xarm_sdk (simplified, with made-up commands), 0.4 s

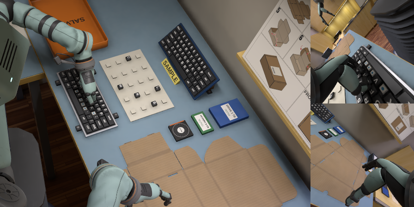R 445 -260 202, 0 0 -100, 100 0 0, 81, tips 13 -10 103, 18 89 104, 3 90 105. L 385 228 14, 1 0 -100, -18 98 0, 6, tips 15 -26 90, 15 -51 92, 6 -37 57. Base. Camera 238 -795 1393, 21 56 -80, 96 -26 7
right.set_servo_cartesian([444.7, -259.9, 202.4, -179.8, -0.1, 90.0])
right.set_gripper_position(850)
right.move_thumb(12.6, -10.3, 103.3)
right.move_index(17.8, 89.0, 104.3)
right.move_middle(3.4, 89.6, 105.3)
left.set_servo_cartesian([385.3, 228.4, 14.0, -179.8, 0.3, -169.8])
left.set_gripper_position(58)
left.move_thumb(15.0, -25.5, 89.9)
left.move_index(15.0, -50.6, 91.7)
left.move_middle(5.5, -36.7, 57.5)
base.move(0.0, 0.0, 0.0)

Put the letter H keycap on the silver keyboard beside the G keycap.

right.set_servo_cartesian([445.1, -259.8, 202.3, -179.7, -0.1, 90.0])
left.set_servo_cartesian([385.3, 228.6, 12.7, -179.9, 0.3, -169.8])
left.set_gripper_position(74)
left.move_thumb(15.0, -24.0, 89.9)
left.move_index(15.0, -52.1, 91.7)
left.move_middle(5.5, -36.7, 57.9)
base.move(0.0, -0.1, 0.0)
